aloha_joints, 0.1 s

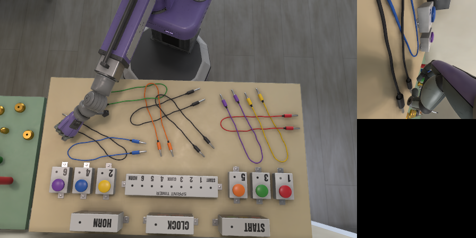R joints 0 81 44 -52 -43 4, 692 -132 25, 7 -75 -66, 100 9 0, 7, tips 17 29 104, 18 66 105, 6 36 87, -9 31 78, -19 32 70. Torso joints 528. Base. Camera 718 388 1120, -21 -9 -97, -38 92 0
[0.004, 1.419, 0.044, -0.914, -0.755, 0.078, 0.07, 0.017, 0.029, 0.104, 0.018, 0.066, 0.105, 0.006, 0.036, 0.087, -0.009, 0.031, 0.078, -0.019, 0.032, 0.070, 0.528, 0.000, 0.000, 0.000]

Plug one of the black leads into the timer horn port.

[0.004, 1.416, 0.045, -0.916, -0.754, 0.081, 0.08, 0.018, 0.029, 0.104, 0.018, 0.066, 0.106, 0.006, 0.036, 0.088, -0.009, 0.031, 0.077, -0.018, 0.032, 0.071, 0.528, 0.000, 0.000, 0.000]
